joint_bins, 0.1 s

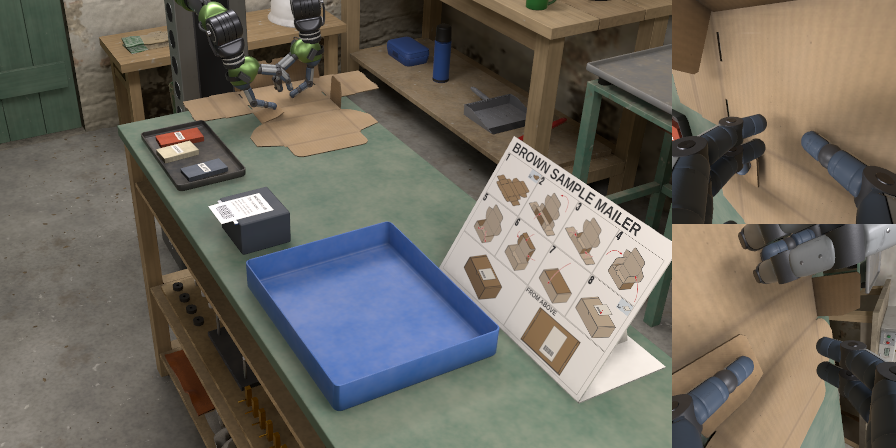R joints -4 25 59 11 -80 -70, 645 -55 904, 23 75 -62, 18 59 79, 53, tips 0 -35 145, 12 35 147, -12 35 147. L joints -18 18 70 -7 -85 -73, 570 -2 881, 6 -57 -82, 8 82 -57, 29, tips 0 23 145, 12 -23 147, -12 -23 147. Torso joints 753. Base. Camera 2642 -863 1878, -76 37 -54, 44 90 0

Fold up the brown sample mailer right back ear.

135 127 135 128 121 122 111 128 128 128 128 128 128 128 128 128 128 128 128 128 128 128 113 128 128 128 128 128 128 128 128 128 128 128 128 128
